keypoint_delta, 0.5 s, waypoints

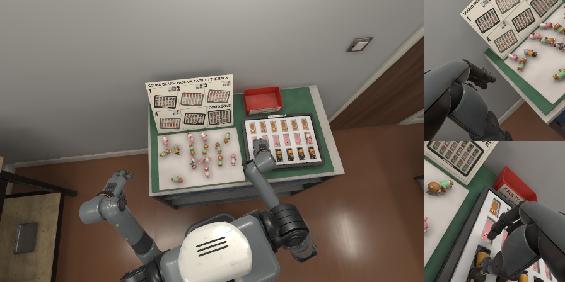R 215 1118 369, 8 100 2, 4 -3 100, 17, tips 17 23 123, 26 69 125, 6 44 75, -13 40 67. L -360 982 162, 1 100 0, -6 0 -100, 96, tips 17 13 122, 29 -106 123, 6 -107 125, -18 -107 121. Base. Camera 2093, -1 93 36, 100 1 0

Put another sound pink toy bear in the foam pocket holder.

R437503481509501504465501503t500500500i500501500m500500500r500500500 L500500500 B500500500
